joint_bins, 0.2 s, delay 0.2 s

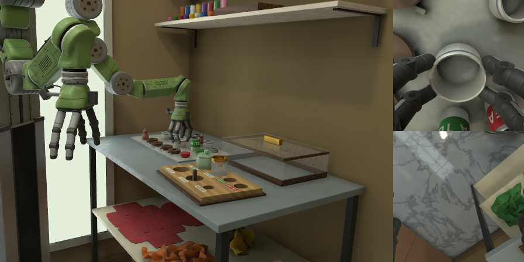R joints 36 -41 72 85 111 159 -15, 323 -372 209, 0 0 -100, 0 100 0, 126, tips 18 -74 147, 18 74 147, -18 74 147, -18 -74 147. L joints 44 8 21 64 142 115 -20, 404 506 46, 0 0 -100, 47 88 0, 44, tips 19 30 146, 18 -31 146, -18 -30 146, -18 30 146. Torso joints 842. Base. Camera 737 -1198 429, -15 97 -19, 99 16 3

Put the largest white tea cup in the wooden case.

128 128 128 128 128 128 128 255 128 128 128 128 128 128 128 128 128 128 128 128 125 120 139 137 118 147 122 59 128 128 128 128 128 128 128 128 128 128 128 128 128 128 128 128
